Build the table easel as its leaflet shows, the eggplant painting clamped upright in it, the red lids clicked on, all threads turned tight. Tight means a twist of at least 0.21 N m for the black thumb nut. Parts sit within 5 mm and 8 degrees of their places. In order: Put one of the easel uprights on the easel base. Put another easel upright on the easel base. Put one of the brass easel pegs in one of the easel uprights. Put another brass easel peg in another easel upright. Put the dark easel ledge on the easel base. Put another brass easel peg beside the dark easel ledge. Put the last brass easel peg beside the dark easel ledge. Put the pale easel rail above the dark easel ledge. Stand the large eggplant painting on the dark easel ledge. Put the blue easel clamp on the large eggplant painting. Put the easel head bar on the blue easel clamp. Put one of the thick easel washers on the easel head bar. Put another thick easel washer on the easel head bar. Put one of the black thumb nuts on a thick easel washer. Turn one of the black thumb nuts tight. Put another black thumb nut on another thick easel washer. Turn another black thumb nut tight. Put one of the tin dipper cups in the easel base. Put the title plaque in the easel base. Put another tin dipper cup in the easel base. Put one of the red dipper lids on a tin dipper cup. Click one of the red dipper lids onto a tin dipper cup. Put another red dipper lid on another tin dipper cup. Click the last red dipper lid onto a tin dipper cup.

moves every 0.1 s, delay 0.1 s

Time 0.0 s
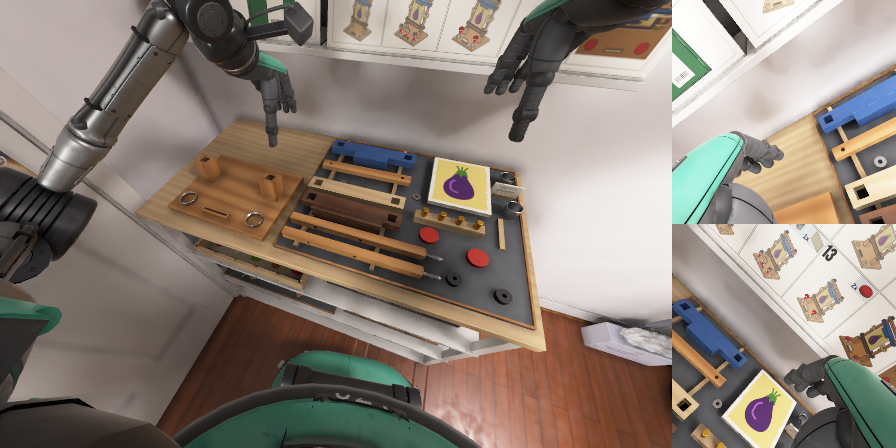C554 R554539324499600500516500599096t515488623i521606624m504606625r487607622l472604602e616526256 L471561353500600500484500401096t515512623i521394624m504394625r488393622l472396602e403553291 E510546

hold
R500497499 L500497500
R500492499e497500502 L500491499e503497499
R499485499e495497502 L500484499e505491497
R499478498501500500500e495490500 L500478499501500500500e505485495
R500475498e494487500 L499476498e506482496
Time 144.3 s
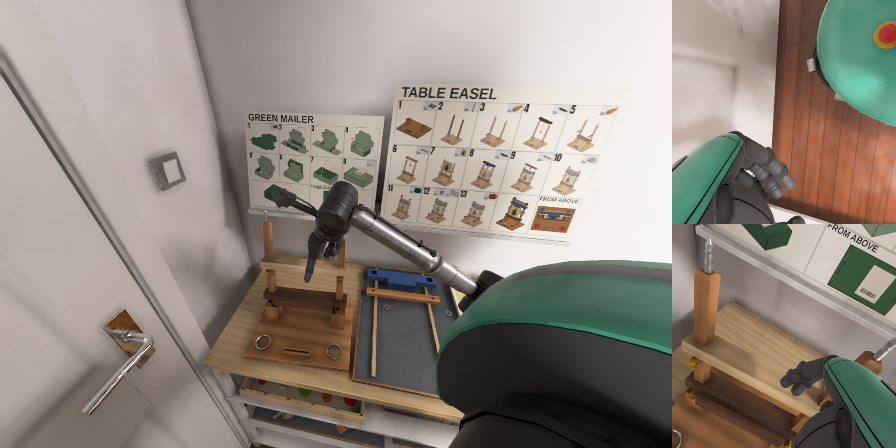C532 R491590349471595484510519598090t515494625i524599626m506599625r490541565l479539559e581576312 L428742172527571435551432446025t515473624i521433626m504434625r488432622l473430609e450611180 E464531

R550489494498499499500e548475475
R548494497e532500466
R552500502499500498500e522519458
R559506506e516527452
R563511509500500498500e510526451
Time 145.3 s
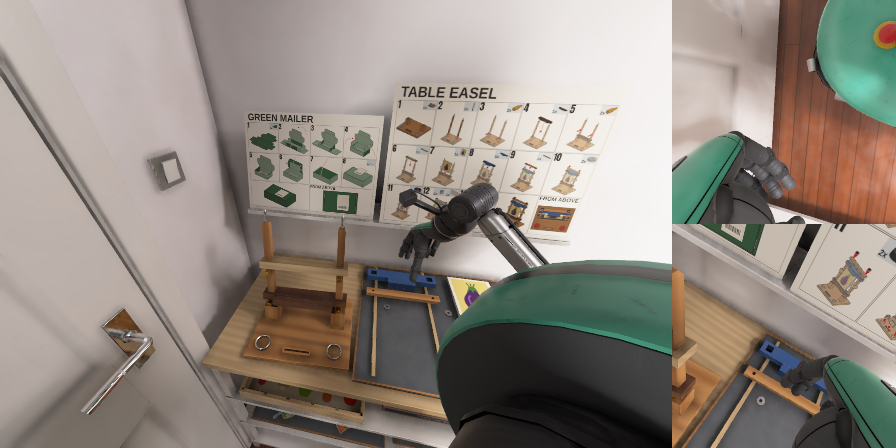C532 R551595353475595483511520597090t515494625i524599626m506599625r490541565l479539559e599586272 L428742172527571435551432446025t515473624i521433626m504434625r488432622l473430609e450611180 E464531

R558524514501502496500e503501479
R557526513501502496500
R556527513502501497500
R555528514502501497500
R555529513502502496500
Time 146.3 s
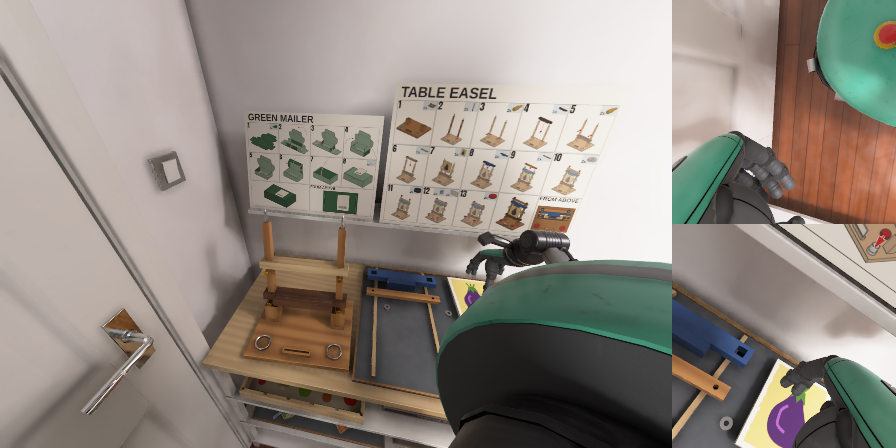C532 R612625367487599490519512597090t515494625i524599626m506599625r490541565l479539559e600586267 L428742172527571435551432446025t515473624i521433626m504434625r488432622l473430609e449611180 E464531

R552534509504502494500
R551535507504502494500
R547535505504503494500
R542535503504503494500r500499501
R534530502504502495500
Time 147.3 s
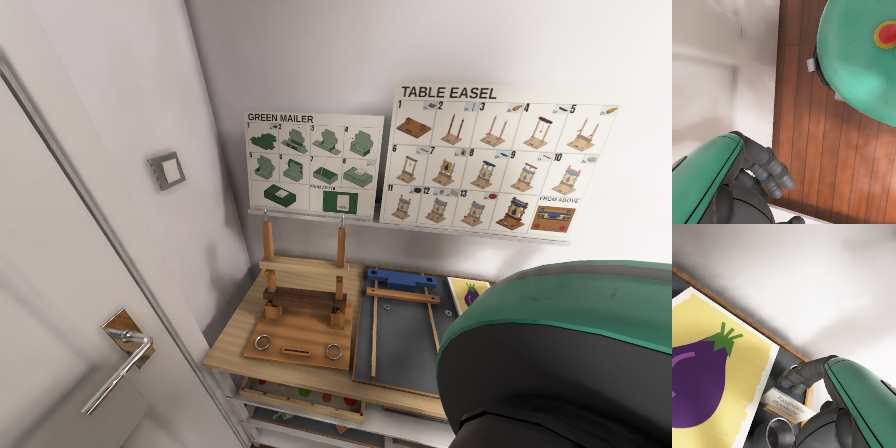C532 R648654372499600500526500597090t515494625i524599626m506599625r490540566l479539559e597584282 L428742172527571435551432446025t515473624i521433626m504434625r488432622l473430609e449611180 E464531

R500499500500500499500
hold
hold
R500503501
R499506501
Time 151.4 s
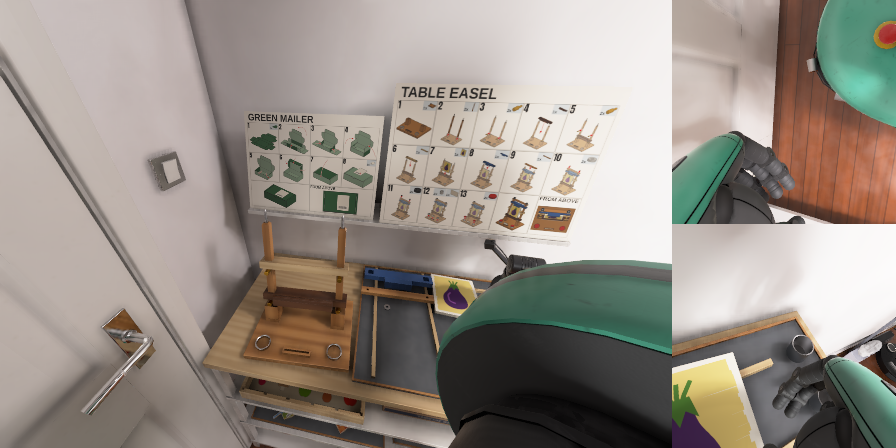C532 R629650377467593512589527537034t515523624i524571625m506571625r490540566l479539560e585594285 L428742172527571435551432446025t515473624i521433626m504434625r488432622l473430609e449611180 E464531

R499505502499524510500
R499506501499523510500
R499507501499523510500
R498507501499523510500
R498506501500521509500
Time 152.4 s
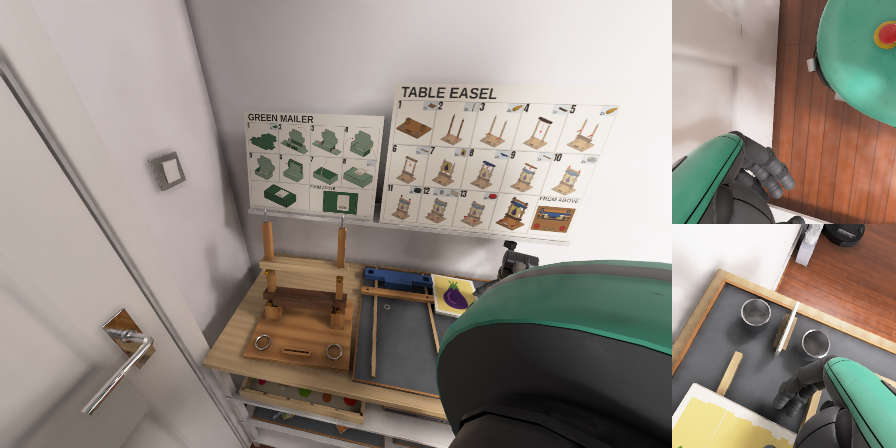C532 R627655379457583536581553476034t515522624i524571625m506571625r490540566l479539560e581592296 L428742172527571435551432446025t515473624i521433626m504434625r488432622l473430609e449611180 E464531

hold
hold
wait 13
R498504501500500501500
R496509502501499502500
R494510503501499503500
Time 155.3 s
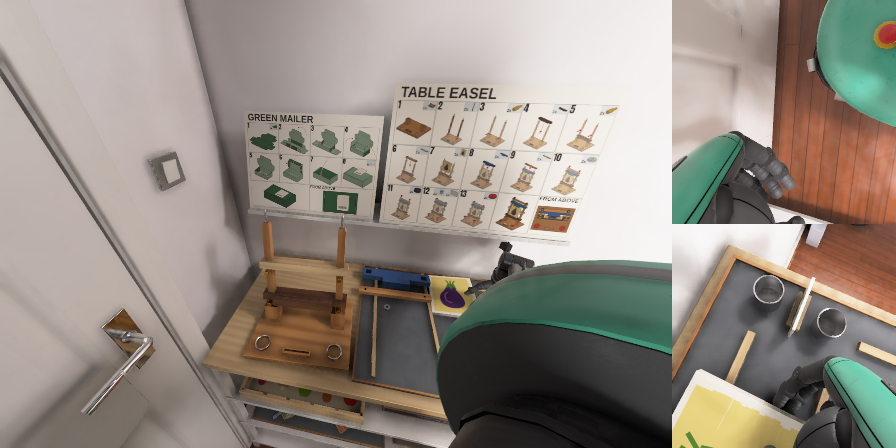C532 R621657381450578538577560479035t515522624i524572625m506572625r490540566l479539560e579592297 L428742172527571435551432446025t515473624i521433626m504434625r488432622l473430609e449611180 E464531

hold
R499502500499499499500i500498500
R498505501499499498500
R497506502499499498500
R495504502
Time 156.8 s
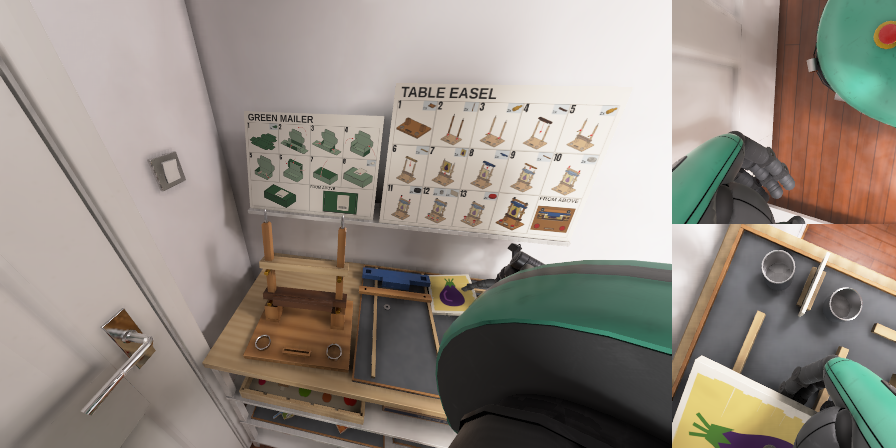C532 R617653382431559542559579484035t515522624i524572626m506572625r490540566l479539560e582587300 L428742172527571435551432446025t515473624i521433626m504434625r488432622l473430609e449611180 E464531

R499496500501500504500
hold
R500499500500500501500
Ri499498499
hold
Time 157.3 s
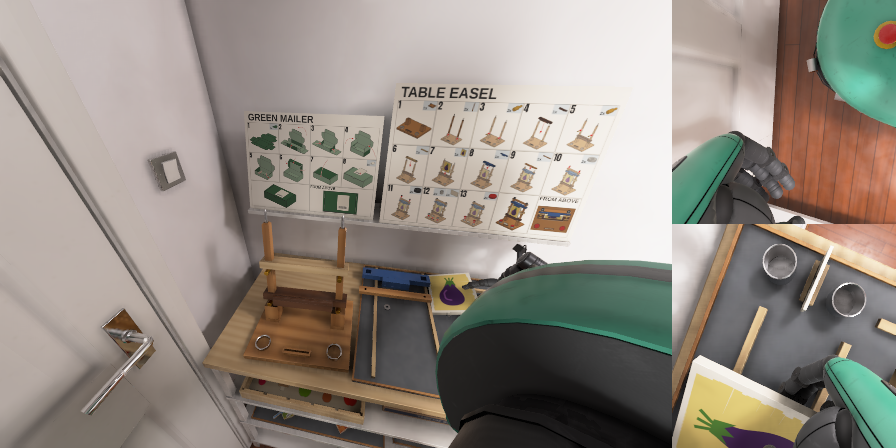C532 R617652382429556542555582485034t515522624i524571625m506572625r490540566l479539560e583586301 L428742172527571435551432446025t515473624i521433626m504434625r488432622l473430609e449611180 E464531

Rt500503500m500498501
Rt500505500i500501500m500496500
Rm500495500
Rt500504500m500495500
Rt500504500i500501500m500501500
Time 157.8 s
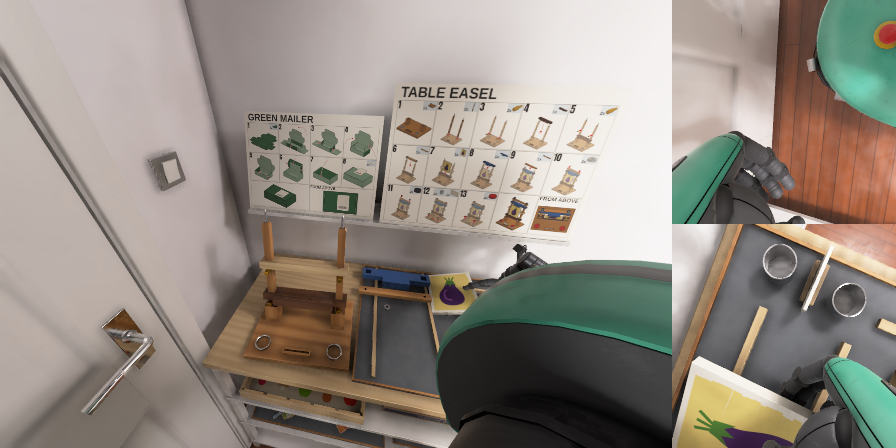C532 R617652382429556542555582485027t515527624i523571625m506568625r490540566l479539560e583586301 L428742172527571435551432446025t515473624i521433626m504434625r488432622l473430609e449611180 E464531

Rt500504500m500502500
Rt500504500
Rt500504500i500501500
Rt500504500
Rt500504500
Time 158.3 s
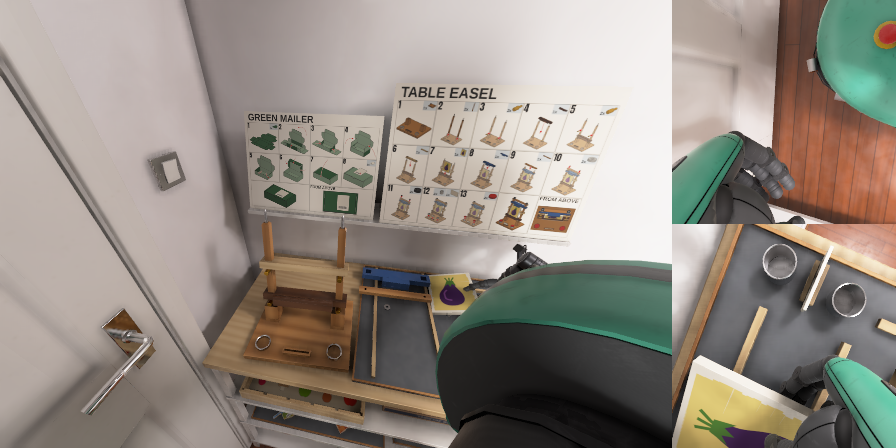C532 R617652382429556542555582485023t515533624i523573625m507571626r490540566l479539560e583586301 L428742172527571435551432446025t515473624i521433626m504434625r488432622l473430609e449611180 E464531

Rt500504500i500501500
hold
Rt499503500
Rt499503500
Rt500503500i500501500
Rt500504500
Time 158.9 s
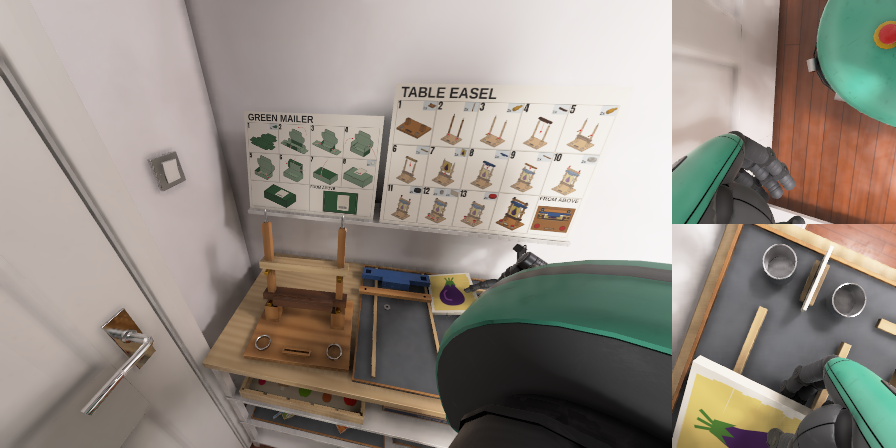C532 R617652382429556542555582485019t515539624i523574625m507571626r490540566l479539560e583586301 L428742172527571435551432446025t515473624i521433626m504434625r488432622l473430609e449611180 E464531

Rt500504500
Rt500503498i500498500m500496499r500500499l500500499
Rt501510495i500494499m500493497r500500497l501500497
Rt502516492i499490498m499489496
Rt502516492i499491498m499489496r500500497l501500497
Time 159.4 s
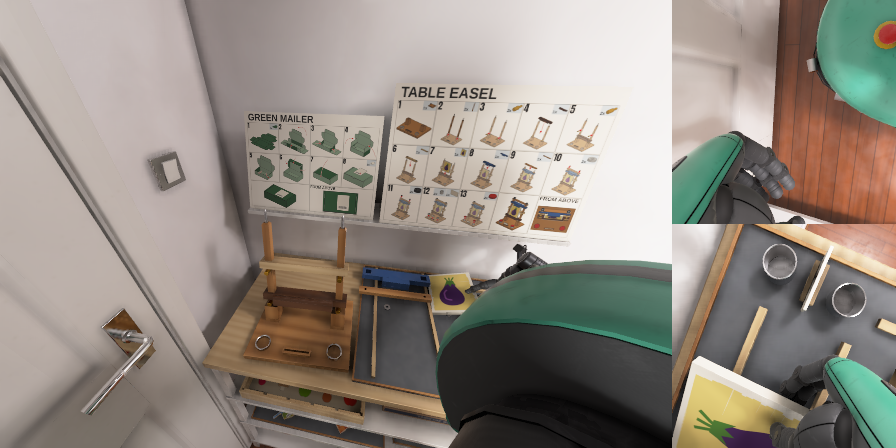C532 R617652382429556542555582485009t515546622i523571625m507569625r490540565l479539558e583586301 L428742172527571435551432446025t515473624i521433626m504434625r488432622l473430609e449611180 E464531

Rt502514494r500500497l501500497
Rr500500497
Rr500500497l500500498
Rr500500497l500500498
Rl500500498
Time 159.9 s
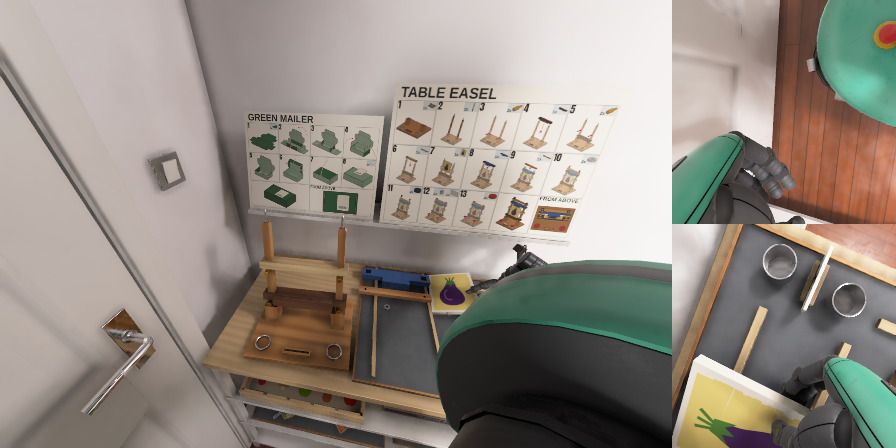C532 R617652382429556542555582485008t515546622i523569624m506568625r491540560l479539554e583586301 L428742172527571435551432446025t515473624i521433626m504434625r488432622l473430609e449611180 E464531

hold
Rr499501498l500501498
R501499499
R502499499
R504498499r500502499l500501499
R506497499
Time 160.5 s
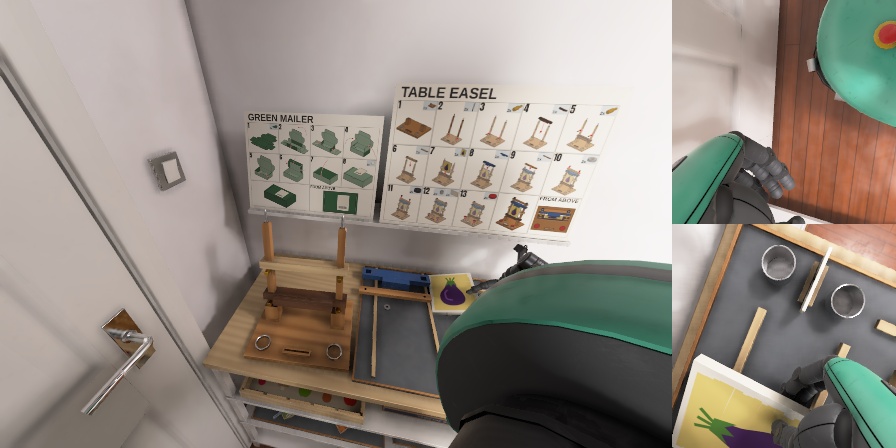C532 R617651382429556542555582485008t515546622i523569624m506568625r490540557l479540552e583585301 L428742172527571435551432446025t515473624i521433626m504434625r488432622l473430609e449611180 E464531

R507494498
R506491496
R504487494t501514494r499501499l500501500
R501486490501499500500
R498485483504498500500
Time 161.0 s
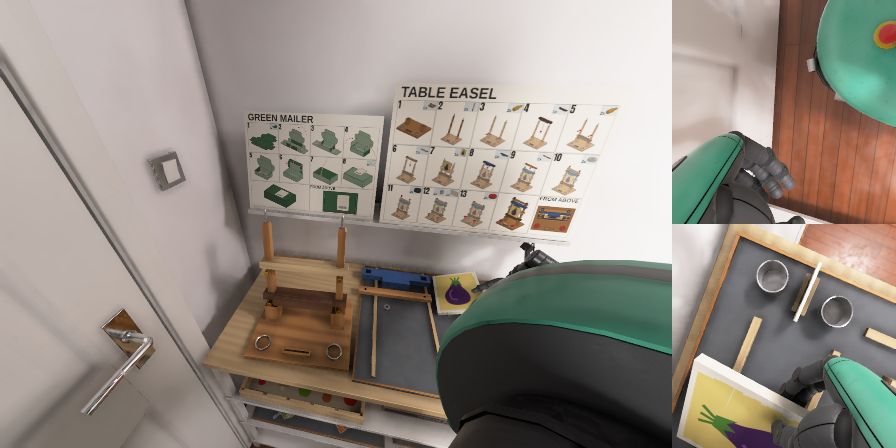C532 R620647380429556542555582485007t515546622i523569624m506567625r490542556l478542551e584587298 L428742172527571435551432446025t515473624i521433626m504434625r488432622l473430609e449611180 E464531

R495485476507497500500e492528469
R491486470510494499500t501516492i500494499m500490497
R490486467512491497500
R490484468513488493500
R491481473513484490500
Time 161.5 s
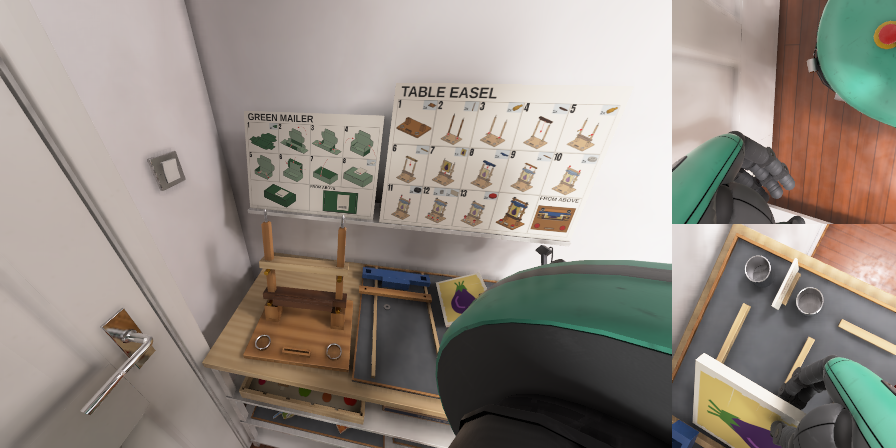C532 R617639365427552544560580504007t515545623i523568624m506566624r489543556l478542551e577602279 L428742172527571435551433446025t515473624i521433626m504434625r488432622l473430609e450611180 E464531

R493479481512482487500
R496478489511481484500
R497478496509480483500
R499479501508480482500
R500481503507481482500
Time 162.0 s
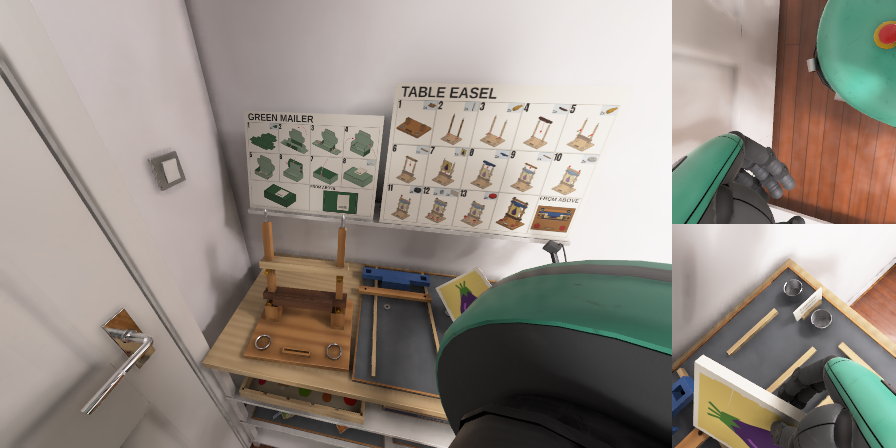C532 R614628357431566530572556542007t515545623i523568624m506566624r489543556l478542551e576604269 L428742172527571435551432446025t515473624i521433626m504434625r488432622l473430609e450611180 E464531

R501482504507481481500
R502485505506480481500
R503488505506480482500
R504491504507480483500
R504494503507479483500t500517492m500492498
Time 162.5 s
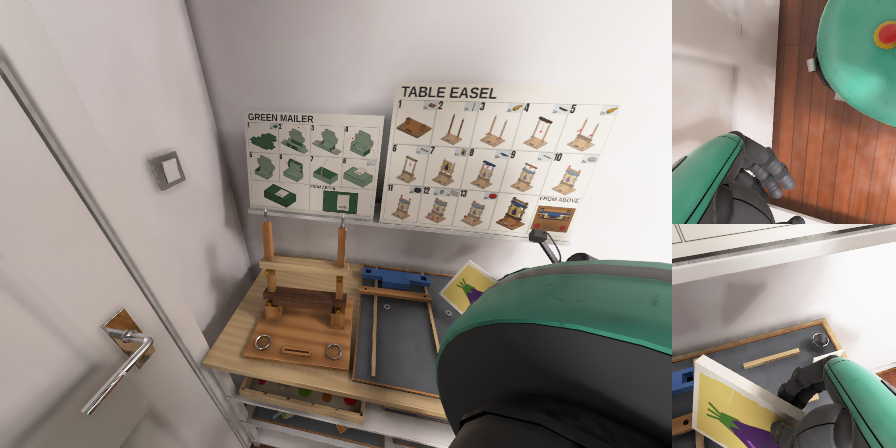C532 R616621359449585517564524573007t515545623i523568624m506566624r489543556l478542551e581602265 L428742172527571435551432446025t515473624i521433626m504434625r488432622l473430609e450611180 E464531

R504499500507478484500
R505504497507478485500
R505509494507479487500
R505512493506480489500
R504514493505484492500
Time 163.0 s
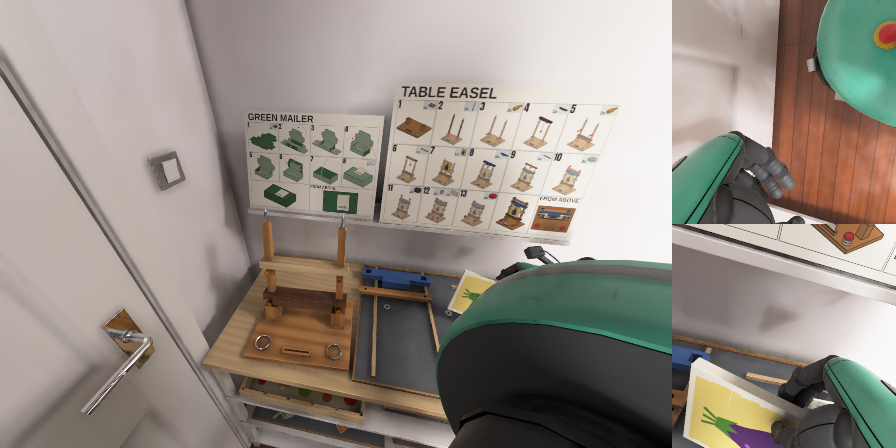C532 R619624358469594512533498594007t515545622i523568624m507567625r489543556l478542551e584600260 L428742172527571435551432446025t515473624i521433626m504434625r488432622l473430609e450611180 E464531

R503513494504488494500
R502510496503493497500
R501506498501497499500
Ri499494499m499490497
hold
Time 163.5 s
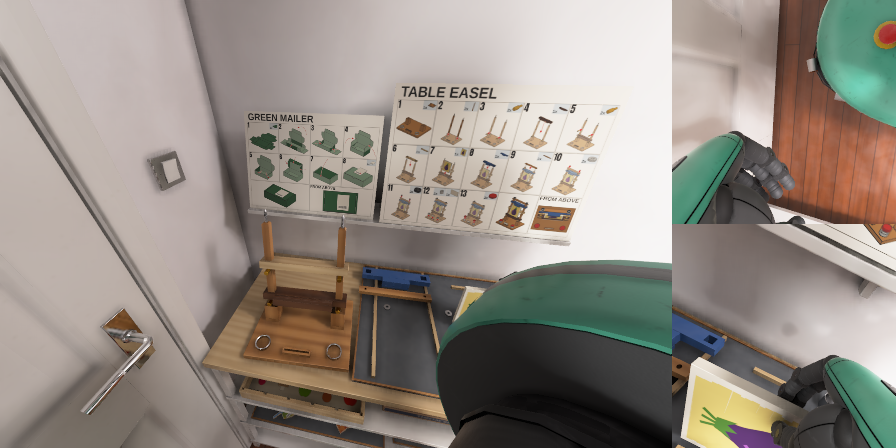C532 R621629355475596513518492598007t515546622i523568624m507567625r489543556l478542551e584600258 L428742172527571435551432446025t515473624i521433626m504434625r488432622l473430609e450611180 E464531

R500499500500500500500
hold
hold
R500499500501500500500
R501499499503500500500
R502499499504500501500
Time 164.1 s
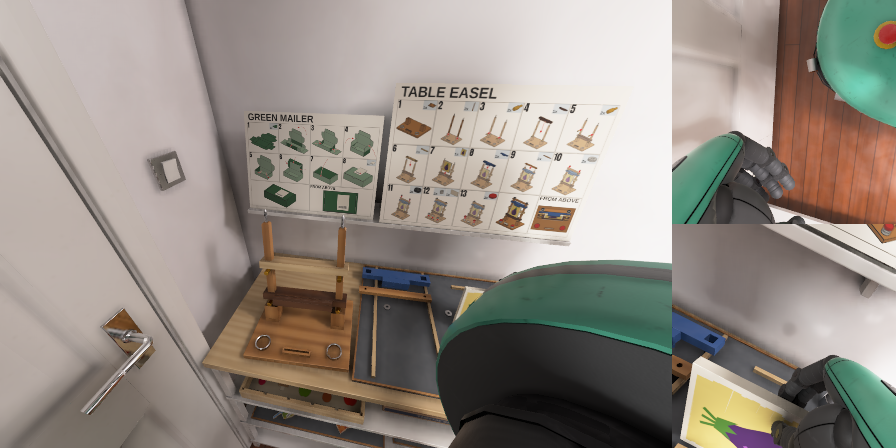C532 R621629355475596514518490598007t515545622i523568625m506567625r489543556l478542551e583601258 L428742172527571435551432446025t515473624i521433626m504434625r488432622l473430609e450611180 E464531

R504499499505499501500
R504500499505499501500
R503501499505500501500
R501502499
R500503499
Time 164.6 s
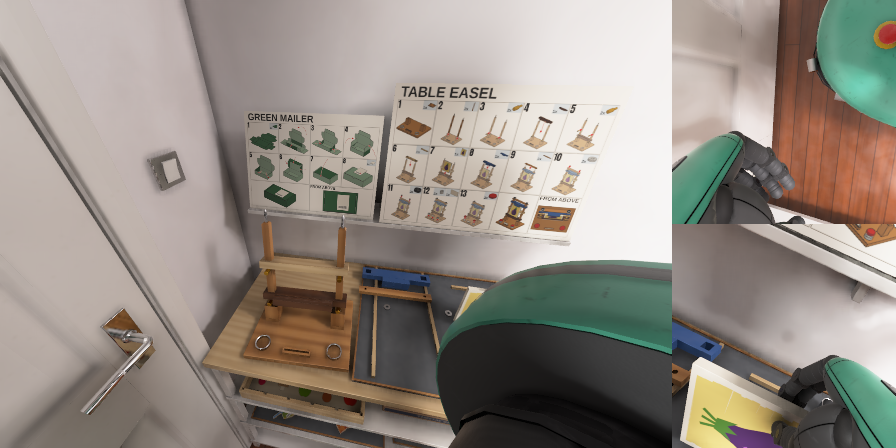C532 R623629355473594522517482597007t515545622i523568625m506567625r489543556l478542551e582602257 L428742172527571435551432446025t515473624i521433626m504434625r488432622l473430609e450611180 E464531

R500503500
hold
R500500500500499500500
hold
hold
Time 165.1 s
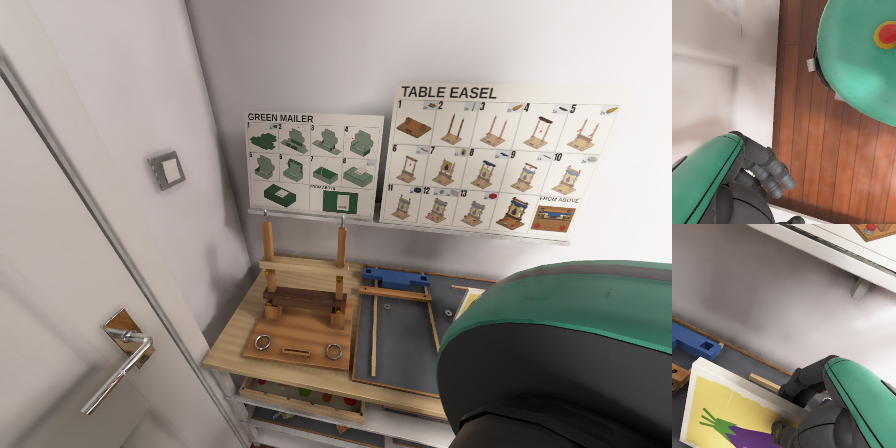C532 R623631355473594522517482597007t515545622i523568625m506567625r489543556l478542551e582602257 L428742172527571435551432446025t515473624i521433626m504434625r488432622l473430609e450611180 E464531

R499500499
R499501499501500500500t501516493i500493498m500490496
R499503498502500499500
R499504498502500499500
R498504498502500499500
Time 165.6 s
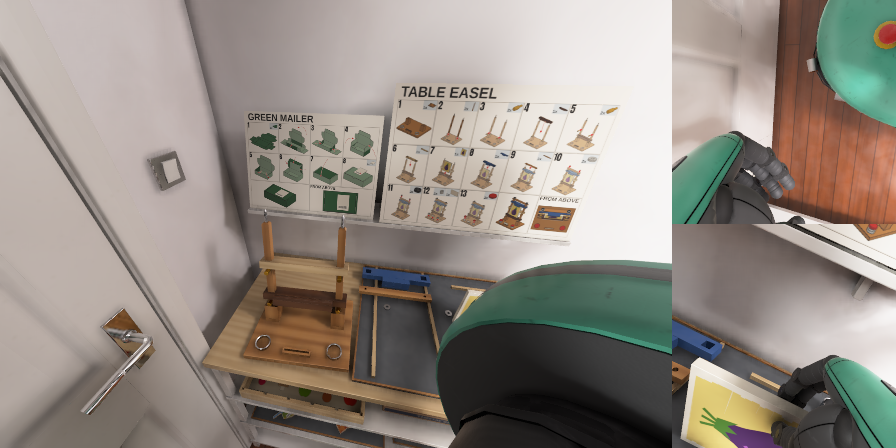C532 R622632354474594524516480597007t515545623i523568624m506567625r489543556l478542551e580602256 L428742172527571435551432446025t515473624i521433626m504434625r488432622l473430609e450611180 E464531

R499503498
hold
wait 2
Rt501508497i500497499m500495498
Rt499500500i500499500m500499500
Rt500499500i500501500m500501500
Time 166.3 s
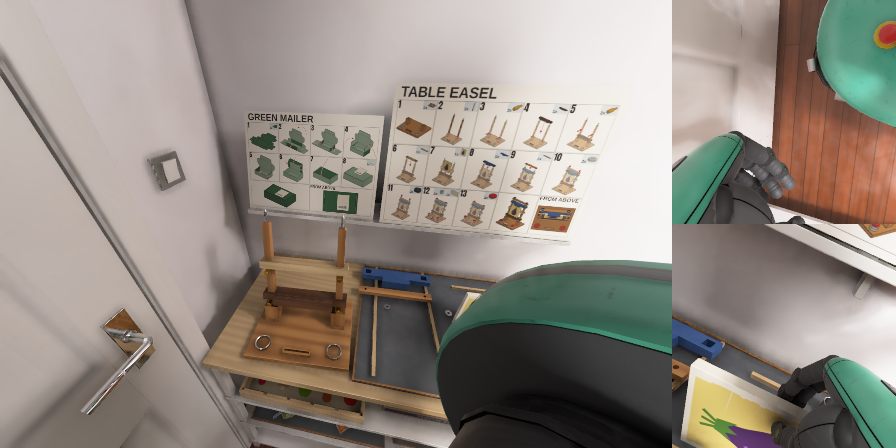C532 R622633354475594525516479596008t515545623i524568624m506567625r489543556l478542551e579603256 L428742172527571435551432446025t515473624i521433626m504434625r488432622l473430609e450611180 E464531

Rt500499500i500502500m500502500
Rt500499500i500503500m500502500
Rt500498500i500503500m500503500
Rt500488500i500506500m500505500r500500503l500499503
Rt500485501i500504501m500503500r500499504
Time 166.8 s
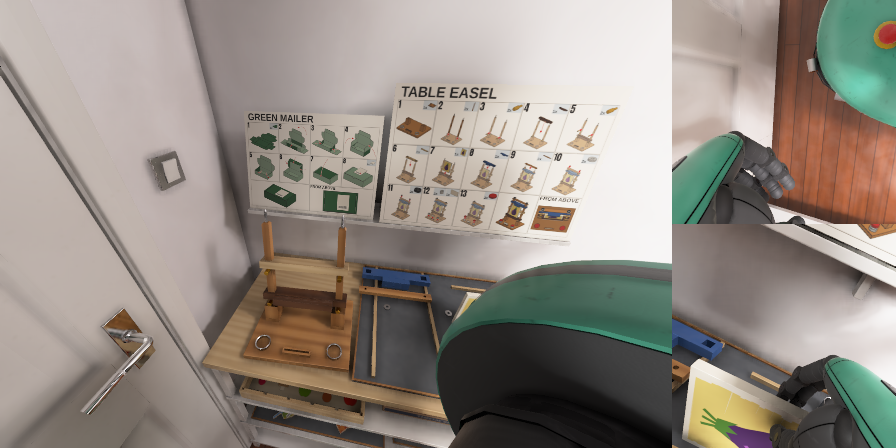C532 R622633354475594525516479596018t515539623i524573625m506571625r489543556l478542551e580603256 L428742172527571435551432446025t515473624i521433626m504434625r488432622l473430609e450611180 E464531

Rt500486501i500501501m500501500r501498507l501498506
Ri500498501m500498500l501499503
Ri500497500r500500504l501498503
Ri500496500m500498500r500500502l501499503
Ri500496500m500497500r500500502
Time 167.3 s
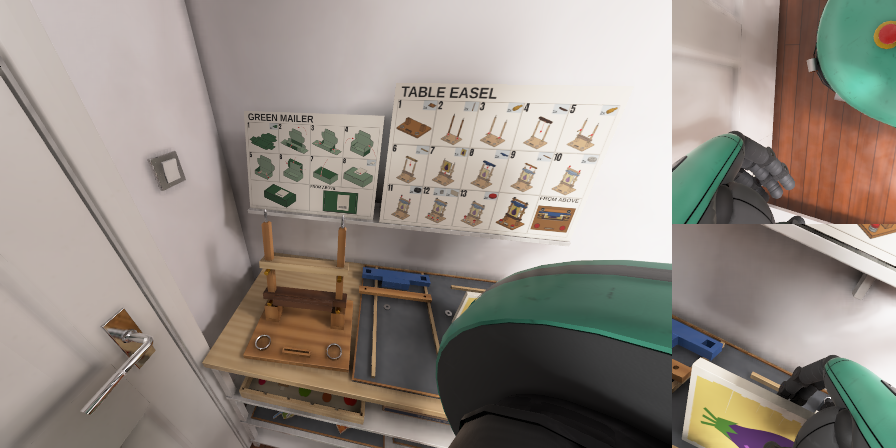C532 R622633354475594525516479596031t514526624i524572626m506571625r490541564l479539558e580603256 L428742172527571435551432446025t515473624i521433626m504434625r488432622l473430609e450611180 E464531

Rm500498500
Rr500500501l500500501
hold
R497500501499501498500
R492499503496501495500
R484498507491501491500
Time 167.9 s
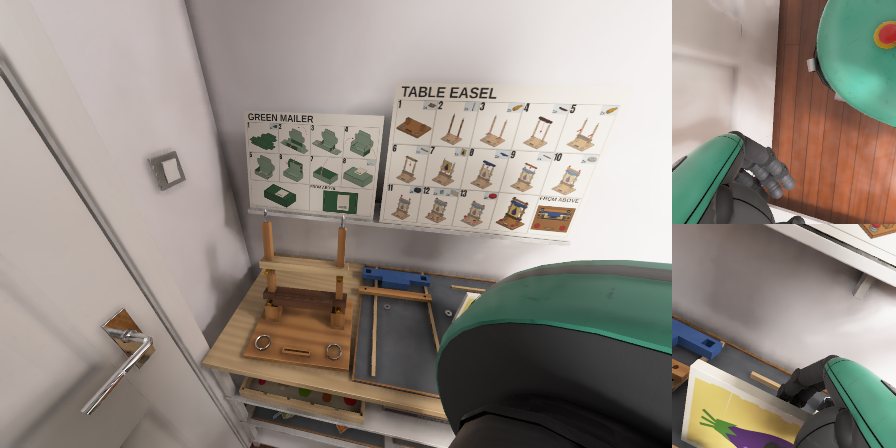C532 R621633354477594523517480597029t514525624i524569626m506569625r490541566l479539559e579603255 L428742172527571435551432446025t515473624i521433626m504434625r488432622l473430609e450611180 E464531

R476497511486502486500
R471497512485503481500
R469497512486503477500
R470498510489503473500
R472498507492502470500
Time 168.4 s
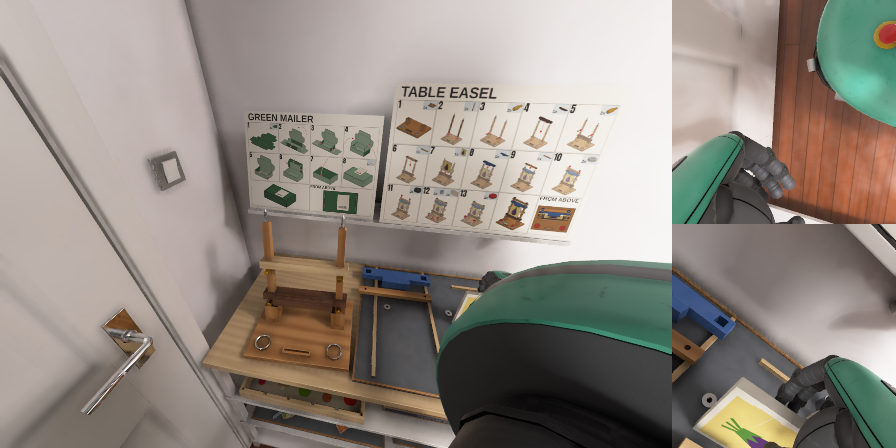C532 R609632359510600500518499598029t514525624i524569626m506569625r490541566l479539560e579603257 L428742172527571435551432446025t515473624i521433626m504434625r488432622l473430609e450611180 E464531

R476499505493500468500
R482501503494500467500
R488503503494500467500
R492505502494500467500
R495508501494500468500
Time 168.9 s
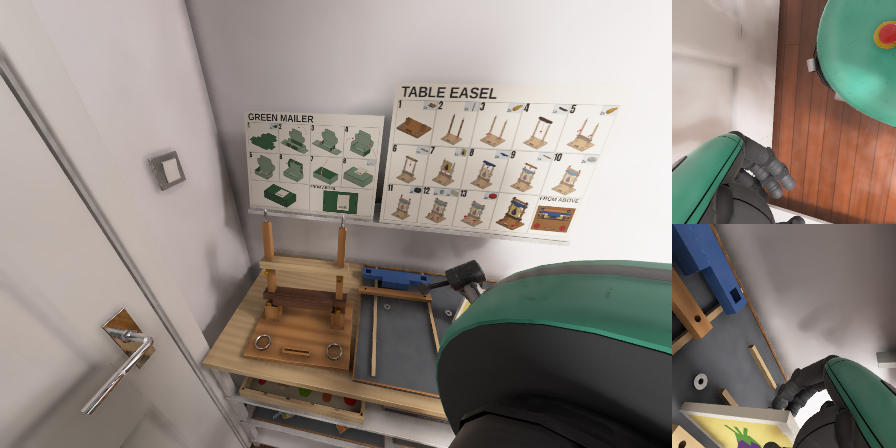C532 R600632361564576488518500598029t514525624i524569626m506569625r490541566l479539560e577604260 L428742172527571435551432446025t515473624i521433626m504434625r488432622l473430609e450611180 E464531

R496513501495500470500
R498518501496500474500
R500524500496500479500
R501523500497499485500
R501518500498499491500
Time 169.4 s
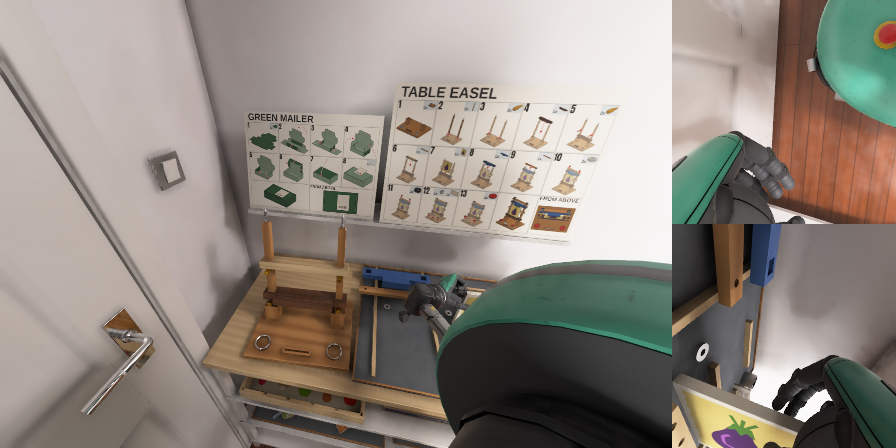C532 R600641361592536483519500598029t514525624i524569626m506569625r490541566l479539560e575605266 L428742172527571435551432446025t515473624i521433626m504434625r488432622l473430609e450611180 E464531

R501510500499500496500
R501504500
hold
hold
hold
hold
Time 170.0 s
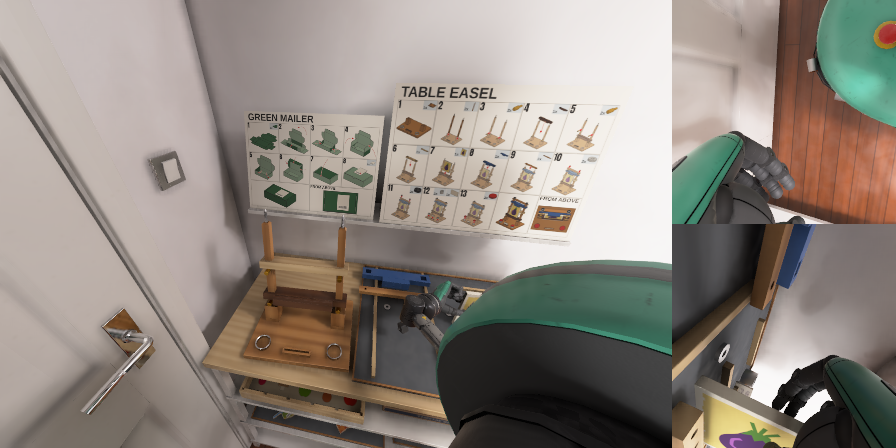C532 R600644361594531483518500598029t514525624i524569626m506569625r490541566l479539560e574605267 L428742172527571435551432446025t515473624i521433626m504434625r488432622l473430609e450611180 E464531

Rt501505500i500494500m500495500
hold
Rt500505500i500494500m500495500
Rt500504500i500494500m500495500
Rt500504500i500494500m500495500
Rt500504500i500493500m500495500
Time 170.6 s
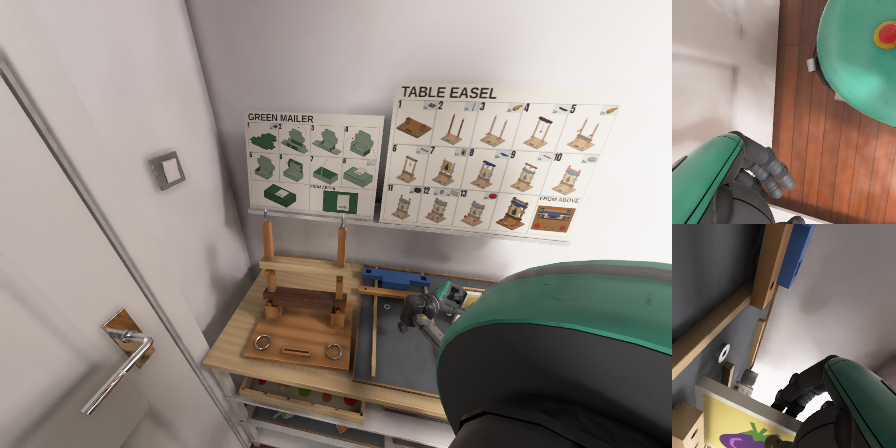C532 R600644361594531483518500598013t515532624i524560626m506561625r490541566l479539560e574605267 L428742172527571435551432446025t515473624i521433626m504434625r488432622l473430609e450611180 E464531

Rt500504500i500493500m500495500
Rt500499500i500498499m500495500
Rm500494500
Rt500508498i499494498m500498499
Rt501519495i498490498m500496497r500500498l500501498
